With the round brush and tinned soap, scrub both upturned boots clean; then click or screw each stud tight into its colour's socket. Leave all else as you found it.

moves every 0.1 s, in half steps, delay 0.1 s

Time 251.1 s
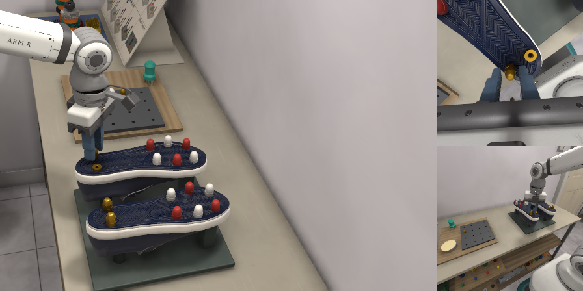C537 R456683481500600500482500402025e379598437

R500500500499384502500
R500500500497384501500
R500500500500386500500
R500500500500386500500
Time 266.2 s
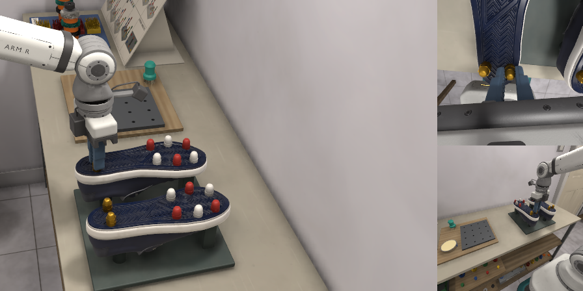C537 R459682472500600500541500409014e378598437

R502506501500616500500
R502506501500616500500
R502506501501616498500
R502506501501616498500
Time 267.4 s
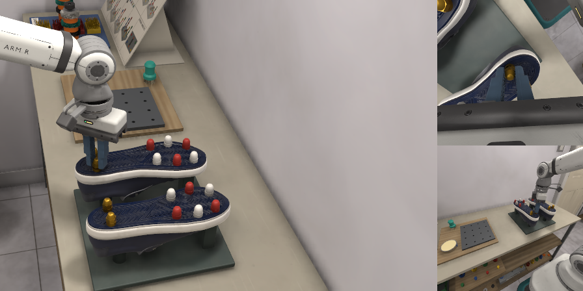C537 R459683472500600500408500539014e378598437

R500506500500572500500
R500504500500530500500
hold
hold
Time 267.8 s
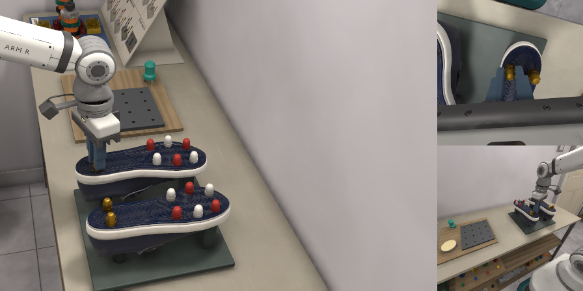C537 R459683472499600500439500579014e378598437

R500502500500500500511
R500502500500494500500
R500500500500456500500
R500500500500414500500
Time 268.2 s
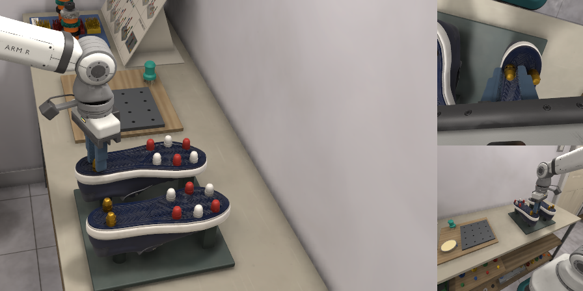C537 R459683472499600500436500577025e378598437

R500498500500390500500
R500500500500386500500
R500500500500384500500
R500500500500384500500
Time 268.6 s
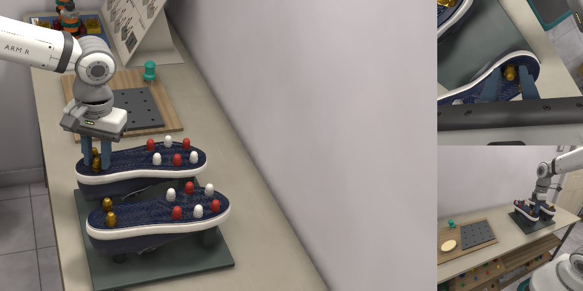C537 R459683472500600500401500513025e378598437

R500500500500384500500
R500500500500384500500
R500500500499386502500
R500500500499386502500
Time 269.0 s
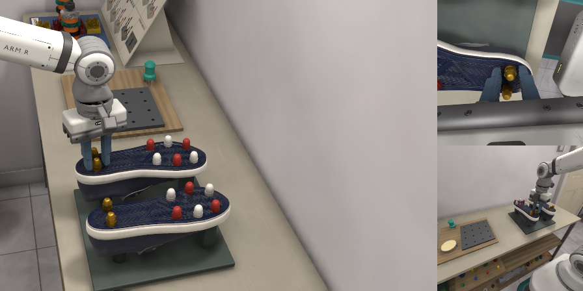C537 R459683472500600500422500437025e378598437

R500500500500384500500
R500500500500384500500
R500498500500384500500
R500500500500384500500
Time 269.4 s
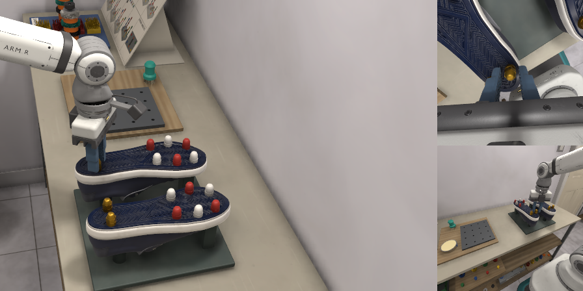C537 R459683472500600500491500400025e378598437

R500500500500384500500
R500500500500386500500
R500500500498386499500
R498500499498384499500
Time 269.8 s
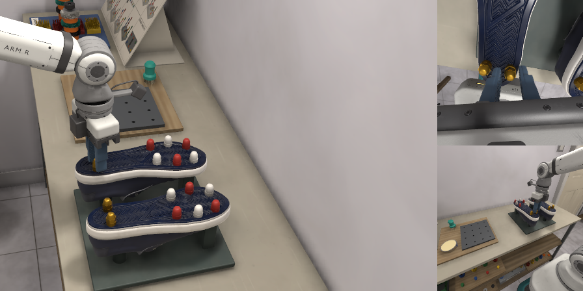C537 R460683472500600501565501424025e378598437

R500500500500384500500
R500500500499384502500
R500500500499386502500
R500498500500384500500
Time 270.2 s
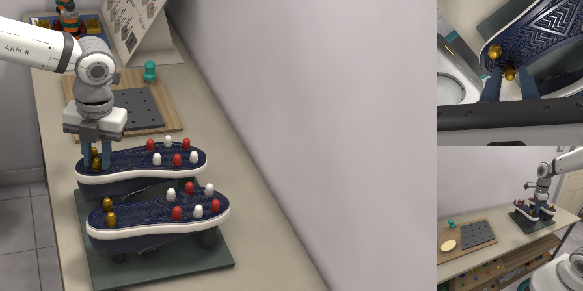C537 R459683472500600500600500495025e378598437

R500500500500384500500
R500500500500384500500
R500500500500386500500
R501500498500392500500
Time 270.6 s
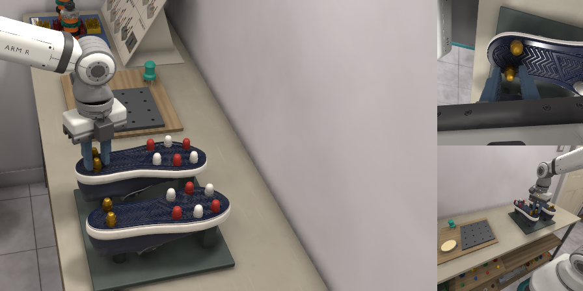C537 R459683472499600500573500569025e378598437

R500500500500430500500
R500500500500470500500
hold
hold
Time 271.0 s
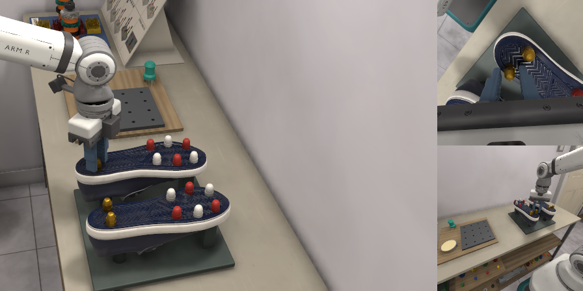C537 R460683472499600500538500592025e378598437

hold
R500500500500502500474
hold
hold
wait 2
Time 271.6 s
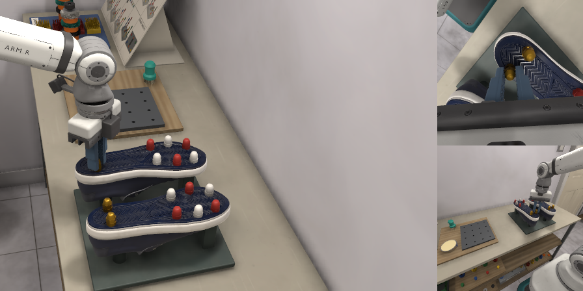C537 R459683472499600500539500592015e378598437

hold
R500500500500524500500
R500500500500566500500
R500500500500600500500
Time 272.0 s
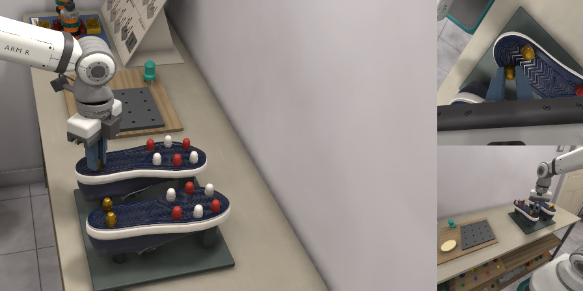C537 R459683472499600500549500587014e378598437

R500500500500612500500
R500500500500616500500
R500500500500616500500
R500500500500616500500
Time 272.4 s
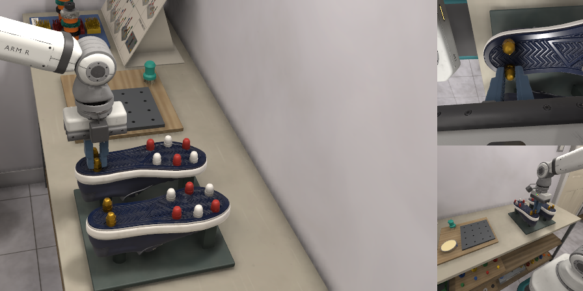C537 R459683472499600500596500527014e378598437

R500500500500614500500
R500500500500616500500
R500500500500616500500
R500500500500616500500
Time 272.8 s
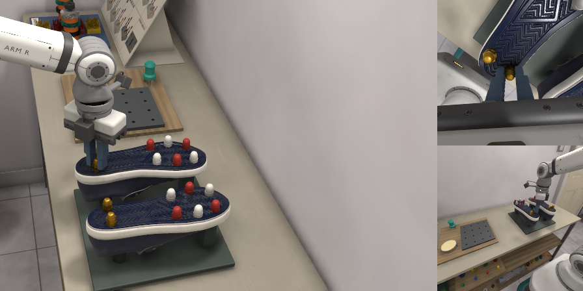C537 R459683472499600500586501450014e378598437

R500500500500614500500
R502500501500616500500
R502500501500616500500
R502500501500616500500
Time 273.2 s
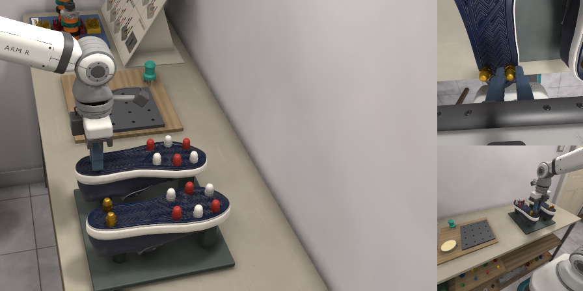C537 R459683472499600500523500403014e378598437

R500500500500614500500
R500500500501616498500
R500500500500616500500
R500500500500616500500
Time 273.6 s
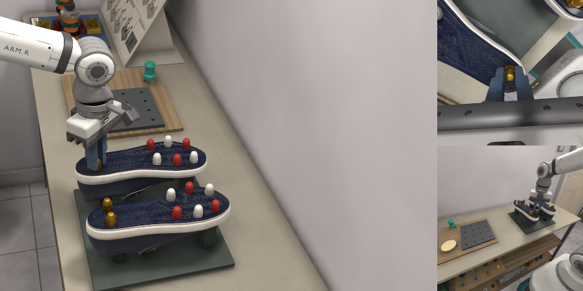C537 R459683472500600500446500416014e378598437

R500500500500614500500
R500500500500614500500
R500500500500616500500
R500500500500616500500
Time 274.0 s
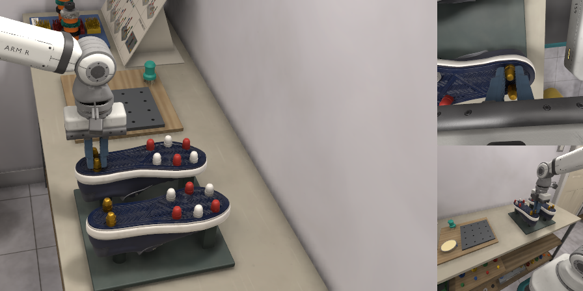C537 R459683472499600500402500480014e378598437

R500500500500616500500
R500500500500616500500
R500500500500616500500
R500500500500592500500
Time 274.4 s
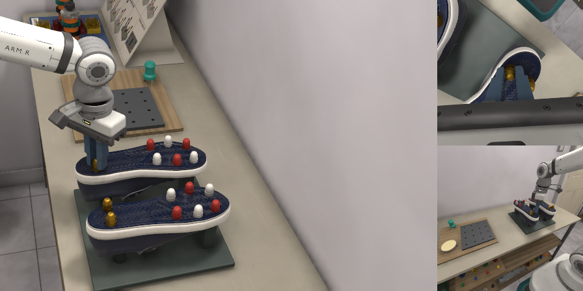C537 R459683472500600500418499557014e378598437

R500500500500548500500
hold
hold
R500500500500500500511
hold
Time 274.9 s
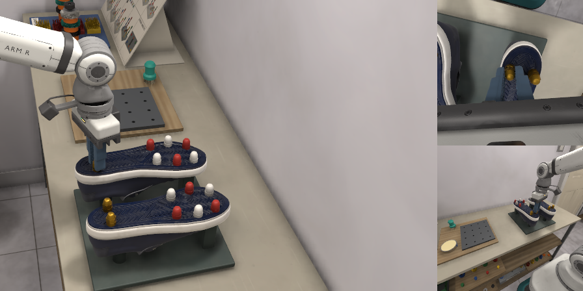C537 R459683472500600500440500580014e378598437

hold
hold
R500498500500492500500
R500498500500456500500
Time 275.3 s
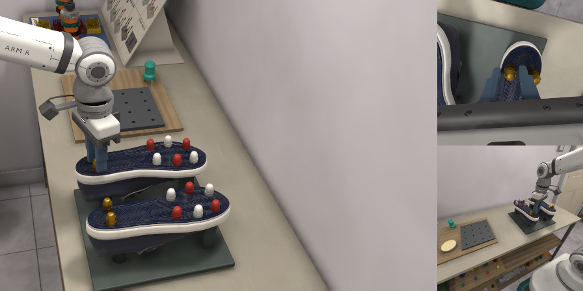C537 R459683472500600500440500580025e378598437

R500500500500414500500
R500500500500390500500
R500500500500386500500
R500500500500384500500
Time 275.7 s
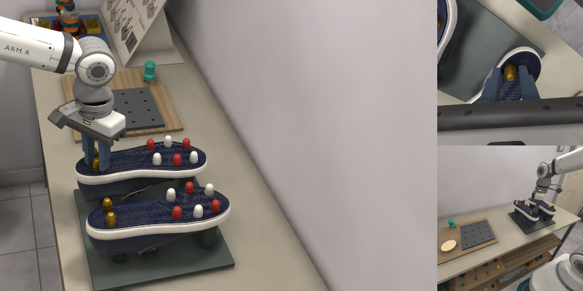C537 R459683472500600500409500542025e378598437

R500500500500384500500
R500500500500384500500
R500500500500384500500
R500500500500384500500
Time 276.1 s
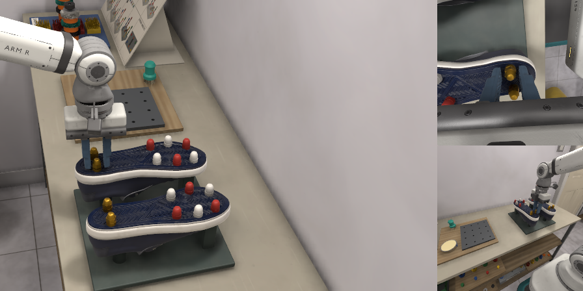C537 R460683472500600500407500463025e378598437

R500500500500386500500
R500498500500386500500
R500498500500384500500
R500500500498384499500
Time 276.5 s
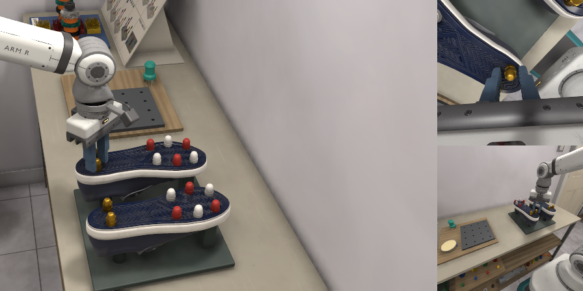C537 R459683472500600500462500408025e378598437

R500500500498384499500
R500500500500384500500
R500500500499386502500
R500500500499386502500
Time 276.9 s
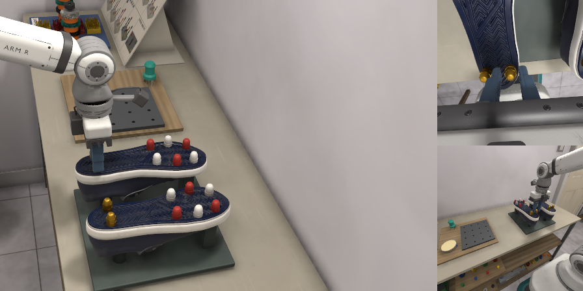C537 R459683472500600500541500409025e378598437

R500500500500384500500
R501500498500384500500
R498500499500384500500
R500500500500384500500
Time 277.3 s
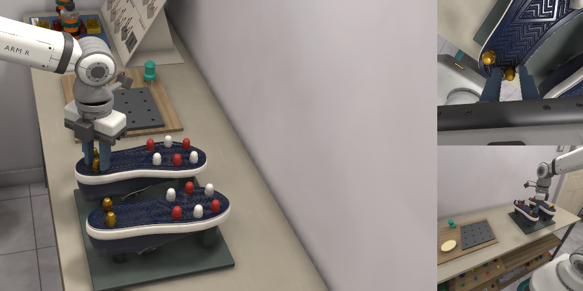C537 R460683472500600500594500466025e378598437

R500500500500384500500
R500500500498386499500
R500500500498386499500
R500498500500384500500
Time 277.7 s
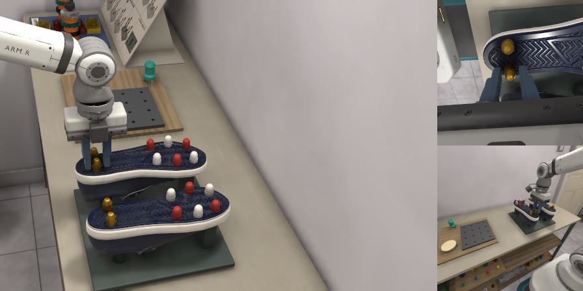C537 R460683472500600500590500544025e378598437

R500498500500392500500
R500500500500430500500
R500500500500470500500
hold
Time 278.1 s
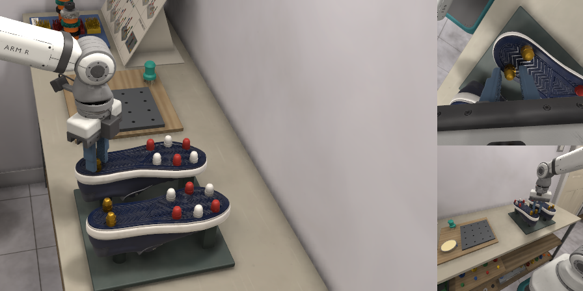C537 R459683472500600500541500591025e378598437

hold
hold
R500500500500502500474
hold
hold
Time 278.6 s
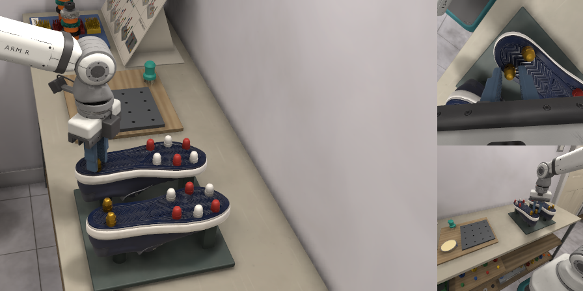C537 R460683472500600500539500592019e378598437

hold
hold
hold
R500500500500524500500
R500500500500566500500
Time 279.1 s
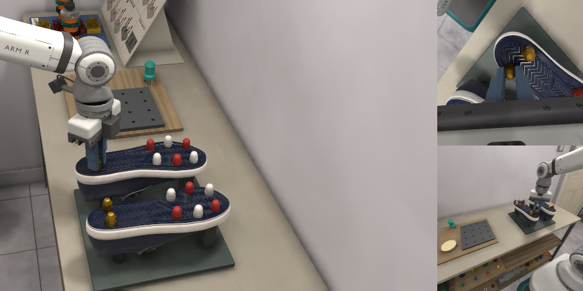C537 R460683472500600500539500592014e378598437

R500500500500600500500
R500500500500614500500
R500500500500600500500
R500500500500570500500
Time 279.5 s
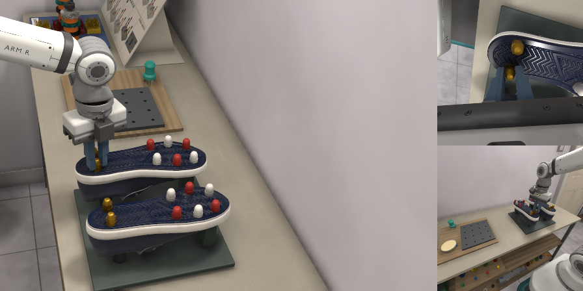C537 R459683472500600500584500555014e378598437

R500500500500548500500
R500500500500540500500
R500500500501538498500
R500500500501538498500
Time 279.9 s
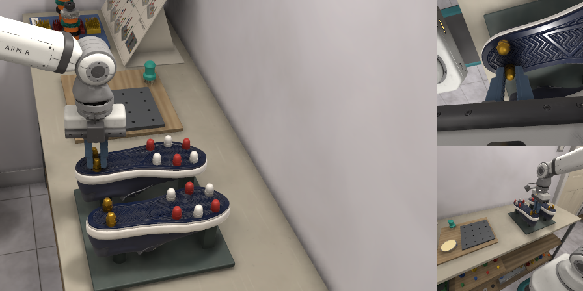C537 R459683472499600500599501516014e378598437

R500500500500554500500
R500500500500582500500
R500500500500604500500
R500500500501614498500
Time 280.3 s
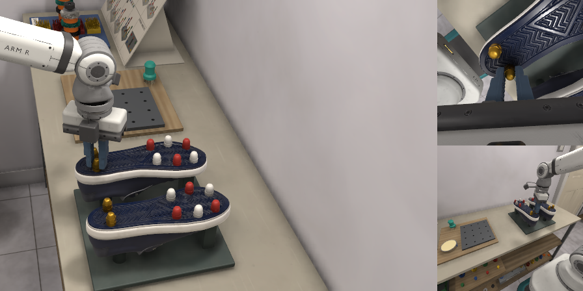C537 R459683472500600500597500477014e378598437

R502500501500616500500
R502500501500616500500
R502500501501614498500
R502500501501614498500
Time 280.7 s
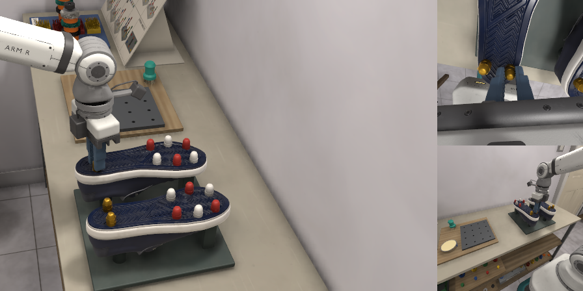C537 R459683472499600500551500414014e378598437

R502500501501616498500
R502500501500616500500
R502500501501616498500
R500500500501616498500
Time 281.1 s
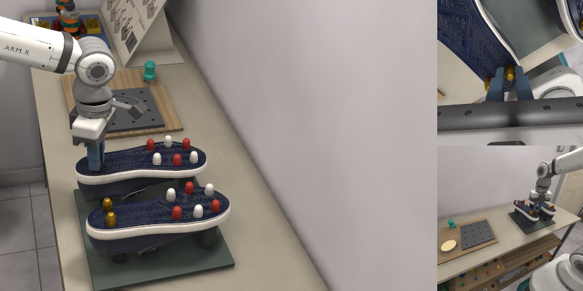C537 R459683472499600500474500404014e378598437

R500500500501616498500
R500500500500614500500
R500500500500598500500
R500500500500570500500
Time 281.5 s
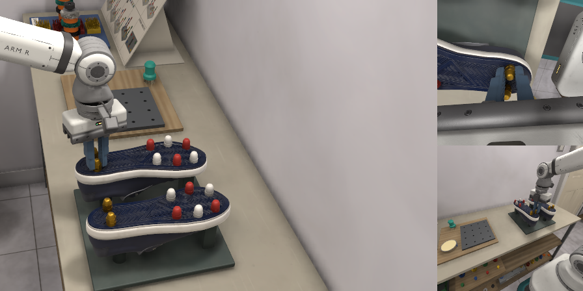C537 R459683472499600500412500452014e378598437

R500500500501548498500
R500500500500540500500
R500500500500538500500
R500500500500538500500
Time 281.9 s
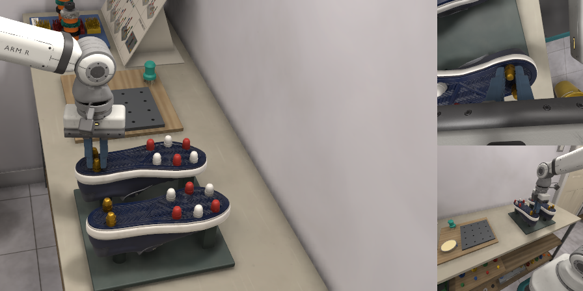C537 R459683472499600500400500491014e378598437

R500500500500554500500
R500500500500582500500
R500500500500606500500
R500500500500614500500
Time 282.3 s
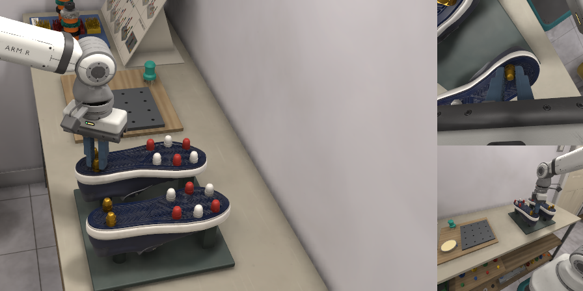C537 R459683472499600500405499531014e378598437

R500500500500592500500
R500500500500548500500
hold
hold
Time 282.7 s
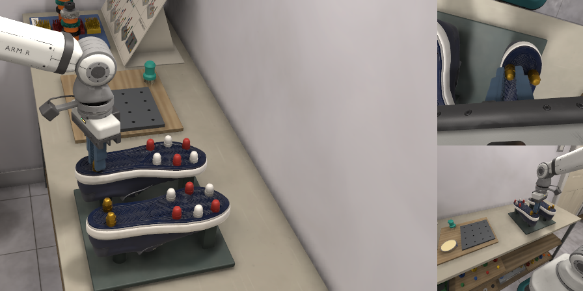C537 R459683472499600500439499579014e378598437

R500500500500500500511
hold
hold
hold
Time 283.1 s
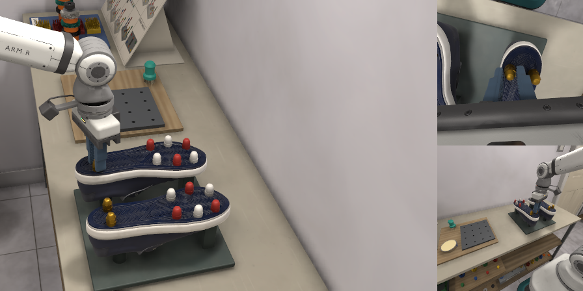C537 R460683472499600500440499580023e378598437

R500500500500492500500
R500500500500456500500
R500500500500414500500
R500500500500390500500
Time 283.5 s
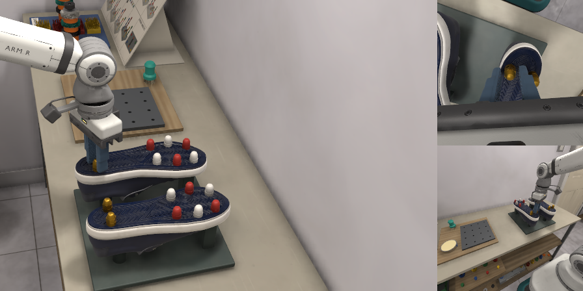C537 R460683472499600500425499567025e378598437

R500500500500386500500
R500498500500384500500
R500498500500384500500
R500500500500384500500
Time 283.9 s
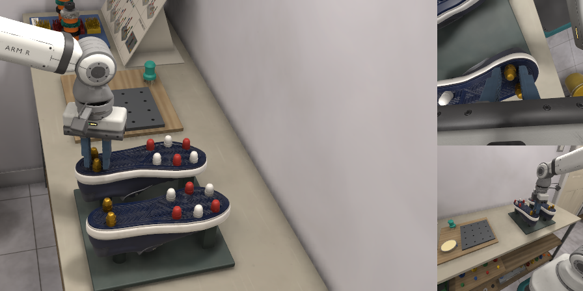C537 R460683472500600500400500493025e378598437

R500500500500384500500
R500500500500384500500
R500500500500386500500
R500500500500386500500
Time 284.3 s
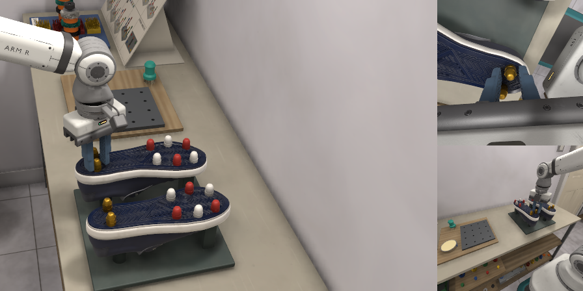C537 R460683472500600500436500423025e378598437

R500500500500384500500
R500500500500384500500
R500500500498384499500
R500500500498386499500
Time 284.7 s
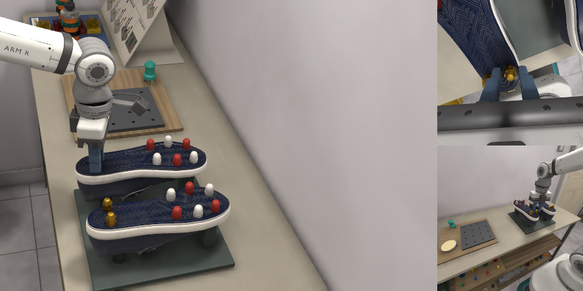C537 R460683472500600501511501401025e378598437

R500498500499386502500
R500498500499384502500
R500500500500384500500
R498500499500384500500
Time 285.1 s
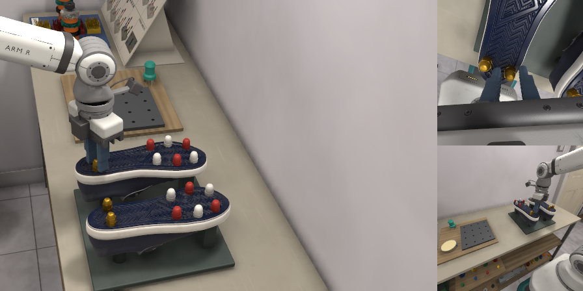C537 R460683472500600500579500439025e378598437

R501500498500384500500
R501500498500384500500
R500500500500386500500
R500500500500386500500
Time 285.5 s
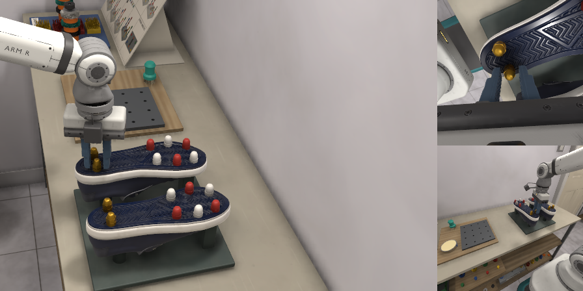C537 R460683472500600500599500515025e378598437

R500500500498384499500
R500500500498384499500
R500498500500392500500
R500500500500430500500
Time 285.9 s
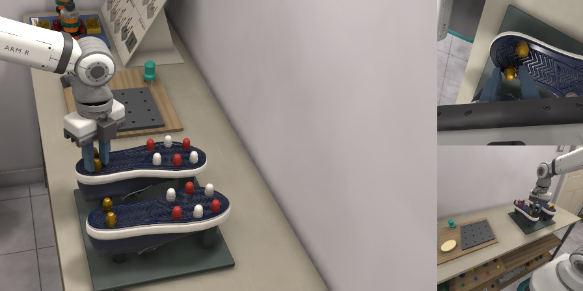C537 R459683472500600500558500582025e378598437

R500500500500470500500
hold
hold
hold
R500500500500502500474
